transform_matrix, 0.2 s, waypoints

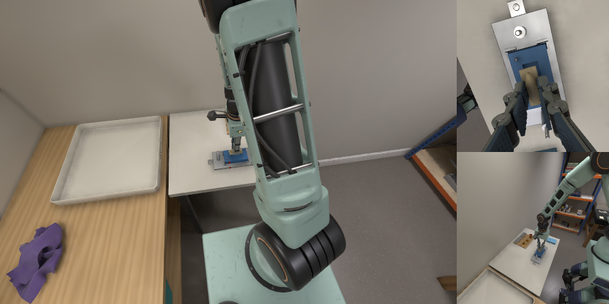R 421 12 85, -1 0 -100, 100 -3 -1, 15. Base. Camera -10 122 713, 55 -10 -83, -19 -98 0
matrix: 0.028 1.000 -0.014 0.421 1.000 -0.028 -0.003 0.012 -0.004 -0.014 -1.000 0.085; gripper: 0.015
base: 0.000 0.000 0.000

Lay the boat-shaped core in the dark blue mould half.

matrix: 0.027 1.000 -0.010 0.421 1.000 -0.027 -0.004 0.013 -0.005 -0.010 -1.000 0.075; gripper: 0.010
